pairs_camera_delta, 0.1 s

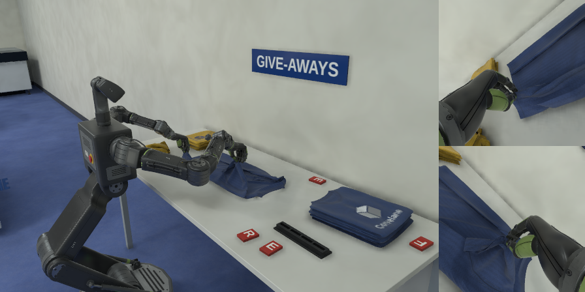R 93 73 1836, 18 84 50, 60 -50 62, 0, tips 19 47 121, 23 59 127, 8 54 125, -13 48 122, -28 50 109. L -211 32 2188, 18 89 41, -79 39 -48, 0, tips 18 -50 120, 24 -62 126, 4 -51 123, -12 -51 122, -28 -53 110. Base. Camera 828, -3 -94 -34

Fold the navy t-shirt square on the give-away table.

R: position x=+18 y=+7 z=+16 rotation rx=+1.6 ry=+1.8 rz=-0.7 thumb thumb_x=+3 thumb_y=+33 thumb_z=-21 index index_x=-3 index_y=-29 index_z=-15 middle middle_x=-2 middle_y=-12 middle_z=-7 ring ring_x=+0 ring_y=+0 ring_z=+0 little little_x=+0 little_y=+0 little_z=+0 | L: position x=+7 y=+2 z=+6 rotation rx=+0.6 ry=+0.2 rz=-0.7 thumb thumb_x=+4 thumb_y=-31 thumb_z=-21 index index_x=-5 index_y=+30 index_z=-14 middle middle_x=+1 middle_y=+7 middle_z=-4 ring ring_x=+0 ring_y=+0 ring_z=+0 little little_x=+0 little_y=-1 little_z=+0
